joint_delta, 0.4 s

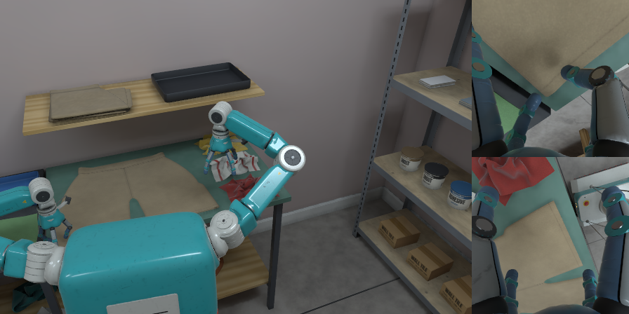R joints 111 84 -61 108 122 -112 -62, 390 -315 1010, 0 1 -100, -48 88 1, 126, tips 0 -73 123, 72 0 123, 0 72 123, -72 0 123. L joints 75 91 -46 142 -71 92 -10, 311 296 835, 1 -1 -100, 16 -99 1, 36, tips 0 25 123, 91 0 113, 0 -24 123, -93 0 111. Torso joints 239. Base. Camera -828 -92 1858, 81 -19 -55, -22 -98 0

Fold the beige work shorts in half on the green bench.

Rt500500500m500500500 L475489485509461483508500t500500500i505500496m500500500r497500497 B500500500
